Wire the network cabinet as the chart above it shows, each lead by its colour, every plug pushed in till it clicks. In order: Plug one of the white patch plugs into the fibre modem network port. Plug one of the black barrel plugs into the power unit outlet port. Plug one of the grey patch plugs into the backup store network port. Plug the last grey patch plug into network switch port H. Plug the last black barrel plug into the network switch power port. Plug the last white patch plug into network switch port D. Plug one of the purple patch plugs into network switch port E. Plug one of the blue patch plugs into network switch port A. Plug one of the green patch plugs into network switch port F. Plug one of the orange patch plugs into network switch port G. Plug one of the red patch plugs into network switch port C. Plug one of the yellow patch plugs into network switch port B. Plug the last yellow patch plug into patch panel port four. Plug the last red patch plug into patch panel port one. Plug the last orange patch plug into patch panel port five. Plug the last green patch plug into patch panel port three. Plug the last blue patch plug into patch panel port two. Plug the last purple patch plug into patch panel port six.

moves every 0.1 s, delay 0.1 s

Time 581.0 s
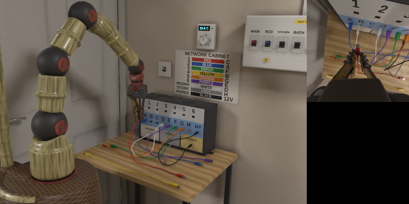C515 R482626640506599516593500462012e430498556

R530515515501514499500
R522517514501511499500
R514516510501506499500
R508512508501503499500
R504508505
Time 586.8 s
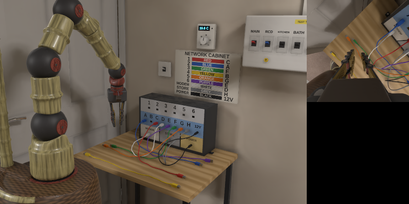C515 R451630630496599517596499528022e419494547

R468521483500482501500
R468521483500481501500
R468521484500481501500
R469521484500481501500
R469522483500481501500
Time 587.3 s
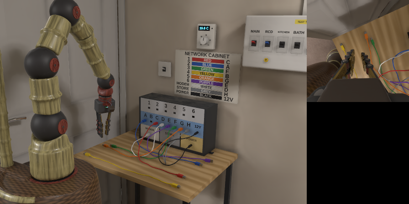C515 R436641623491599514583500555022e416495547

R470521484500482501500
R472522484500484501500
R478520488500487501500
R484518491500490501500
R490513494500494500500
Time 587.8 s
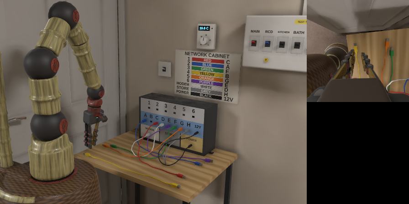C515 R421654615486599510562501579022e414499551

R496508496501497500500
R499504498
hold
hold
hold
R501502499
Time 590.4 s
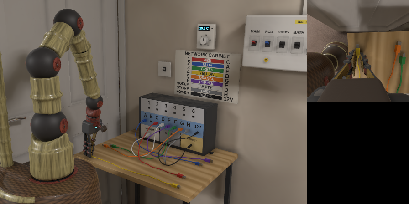C515 R419665615485598509557501582012e416505559

R504480500500505500500
R507477500500509500500
R511474501500512500500
R517476503500515500500
R521478507500518500500
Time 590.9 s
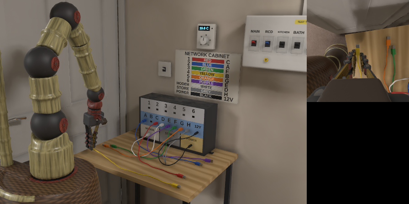C515 R423654616487598512568500573012e415499553

R523480508500519500500
R524480509500519500500
R525479510500519500500
R525479510500519500500
R525478511500518500500
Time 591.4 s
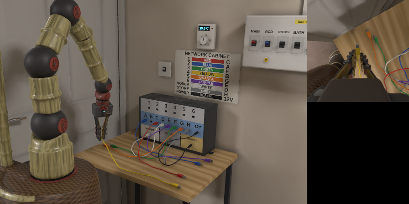C515 R435644621491598516589501546012e416495548

R525478512500518499500
R526478512500519499500
R527478512500519500500
R528477513500519500500
R528478514500519500500
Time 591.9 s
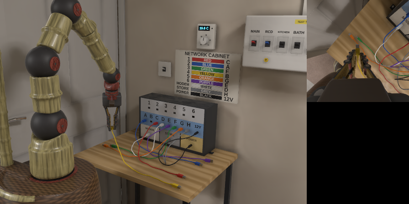C515 R448633628497598517599501514012e418493546

R530481516500519499500
R532486517500519499500
R534490519500519500500
R535494521500519500500
R537497522500519499500
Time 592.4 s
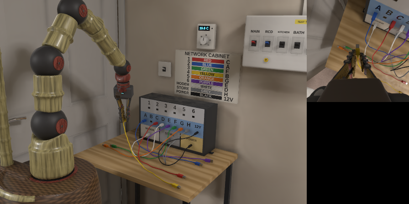C515 R465626637502599517598501479012e422494551

R538499523501519499500
R536504523501518499500
R533510522501517499500
R527515520501514499500
R521517517501511499500
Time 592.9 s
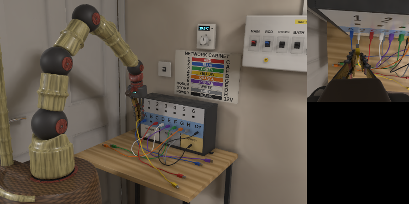C515 R483629650508599515586501449012e432500563

R514516512501506499500
R508512508501503499500
R504507505
R502503503500500500500
hold
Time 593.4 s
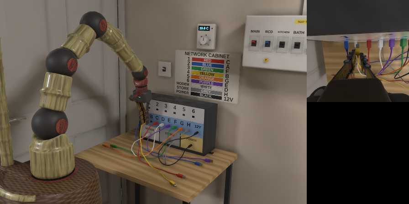C515 R489636656510598514581500442012e437507571

R501499499
hold
hold
hold
R501499500
R502499500501499499500
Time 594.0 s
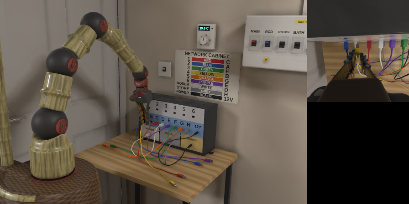C515 R489636656510598514581500442012e437507572

R503499501
R503498502
R503498503
R503498503
R504498504
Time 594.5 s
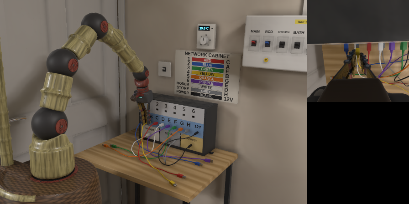C515 R490637657511598515582500443012e438508573

R504498504
R505498506
R506498508
R507497509
R508497510
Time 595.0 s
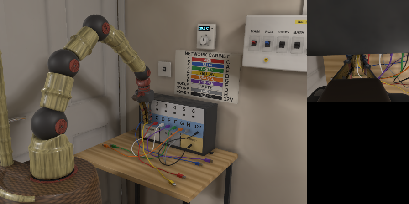C515 R492636660510599514582500443012e439510575

hold
hold
R503498503
R501498501
R500498499
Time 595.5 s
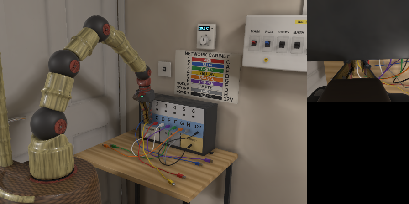C515 R492636660510599513582500443012e440511576

R499498497
hold
hold
hold
hold
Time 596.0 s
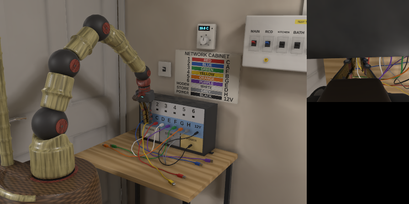C515 R492637660511598515582500443012e439510575

R499498498500500500510
hold
hold
hold
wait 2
R500497498
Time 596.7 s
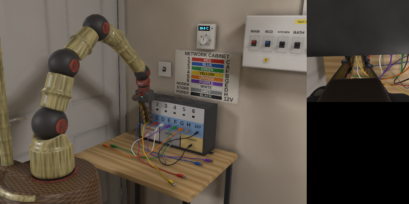C515 R492636660511598515582500443022e439509575

R500494497500501500500
R500488494500503500500
R500482490500505500500
R501479484500508500500
R503480477500512500500
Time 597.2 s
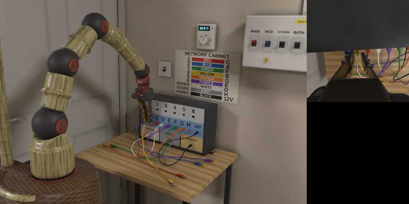C515 R492633658511598514580500440022e438507572

R505484470500516500500
R508490465500518500500
R508495462500519501500
R509498461499519501500
R509498460499519500500
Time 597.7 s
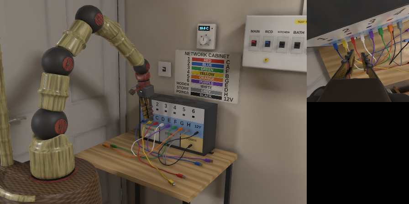C515 R495626643515598511560500420022e435501562

R509499460499520500500
R509498460500520500500
R509498460500519500500
R509498460499519500500
R509499460499519500500
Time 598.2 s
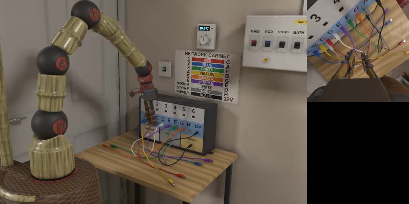C515 R499626625517598507532501405022e433497552

R508499461499519500500
R508500460499519500500
R508501461499519500500
R508505461499519500500
R508508463499519500500
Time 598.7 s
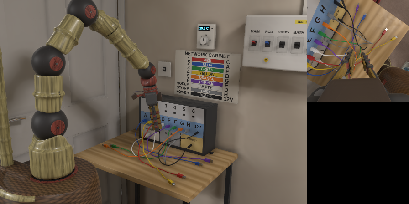C515 R504627602518598499495500400022e432495544

R508512464499519500500
R508515464500520500500
R507517465500520500500
R507518465500519500500
R507519466499519500500
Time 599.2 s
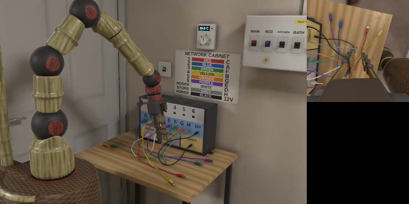C515 R509634584516599493460500408022e436496541

R507519466499519499500
R507518466499519499500
R506518465499519500500
R507518466500519500500
R507518468500518499500
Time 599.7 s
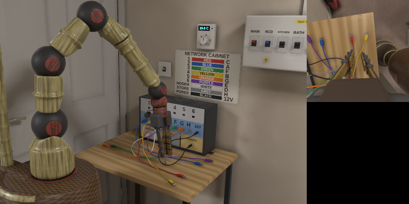C515 R513645566512599488431499427022e443499539

R506518470500517499500
R504517475499514499500
R502516481499510500500
R501513489500506500500
R500508495500503499500
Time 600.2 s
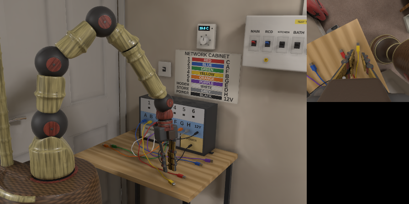C515 R516655552508599485414499449022e451504537

R499504498
hold
hold
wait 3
R498498501
hold
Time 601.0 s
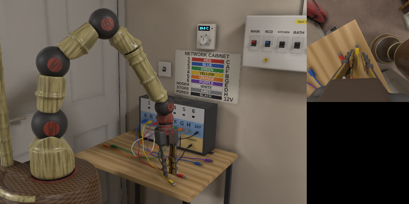C515 R516658551508598485413500451022e453505537

hold
hold
R499503500
R500508501500499500500
R500514501
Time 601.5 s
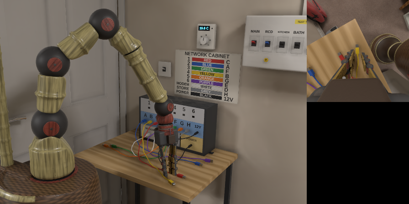C515 R516659551508598485413500451022e453505537

R500516500500499500500
R499514500
R499507500
R498501500
R498499499
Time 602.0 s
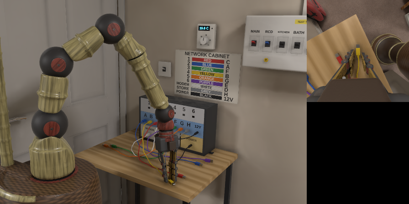C515 R517665552508598485413500450022e458510539

hold
R499500499500500500477
hold
hold
hold
hold
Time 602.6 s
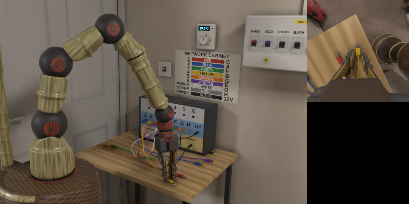C515 R517665551509599485413500450017e458509539

R498499500
hold
hold
R499498499
R499495499
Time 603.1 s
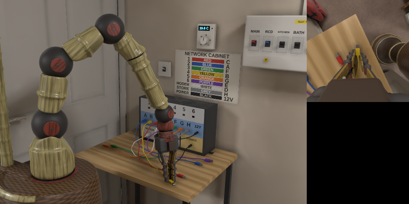C515 R517666551509598485413500450012e458510539

R499491500500499500500
R499485502500498500500
R499480504500495500500
R499475508500491500500
R498474512500488500500
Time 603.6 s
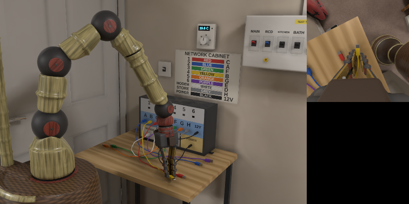C515 R517661552509598485415500447012e454507538

R499474517500485500500
R499477520500483500500
R499478523500481500500
R498479523500481500500
R497479523500481500500
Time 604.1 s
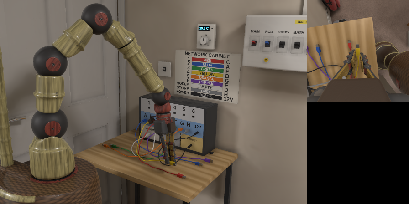C515 R516648563514598488436500423012e446501538

R498479523500481501500
R498479523501481501500
R498479524501482500500
R498480523500481500500
R498480524500481500500
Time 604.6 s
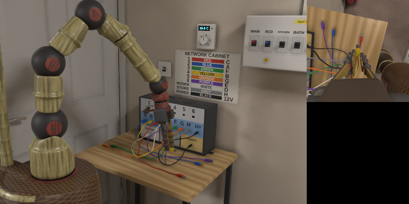C515 R516637575516598493465500406012e440497539

R498480524501481500500
R498480524501482500500
R498481525500481500500
R498482526500481500500
R498485527500481501500
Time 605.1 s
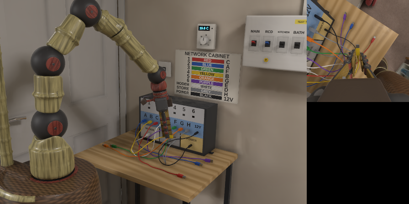C515 R515628588518598499499499400012e436495540

R499485527501481500500
R499487527501481500500
R499488528501481500500
R500489529500482500500
R500489529500482500500
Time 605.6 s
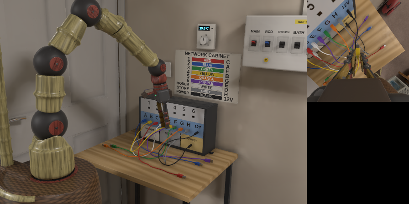C515 R515622603516598505533499406012e436495543

R501489528501481500500
R501489528501481500500
R502488528501481500500
R502488528500481500500
R503489527501482500500
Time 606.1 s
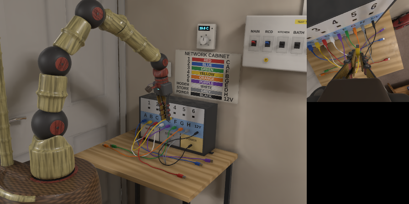C515 R516617618514599510563499422012e439496548

R504491526501483500500
R505494524501486500500
R505499520500489500500
R505504515500493500500
R505505510
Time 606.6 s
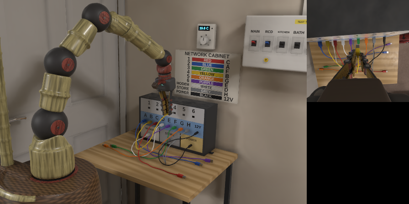C515 R518615631510599513580500441012e443500555

R503505506
R502502503501500499500
hold
hold
hold
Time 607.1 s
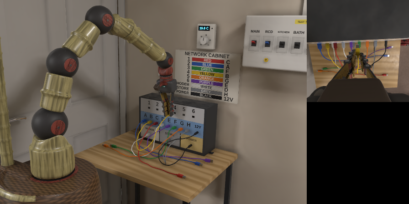C515 R520617634510599514581500442012e445502557

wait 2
R501498501500499500500
R502498502501498500500
R503499503501498500500
R503499503
R503498503
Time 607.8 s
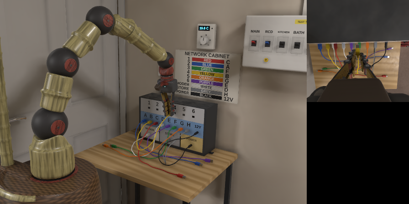C515 R521617635510598515582500443012e446502558

R502498503
R502498504
R503498505
R504498507
R506498509
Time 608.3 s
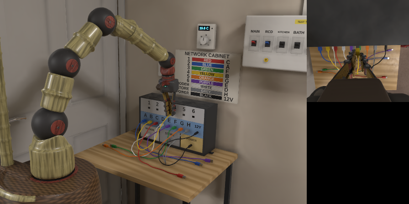C515 R522617636510598514583500443012e448504560

R506497509
R507497510
R505497508
R504497507
R503498504
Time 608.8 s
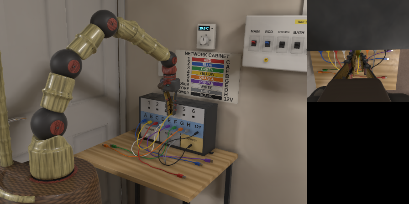C515 R524617638509599513583500444012e450506562

R501498502
R499498500
R498499499
hold
hold
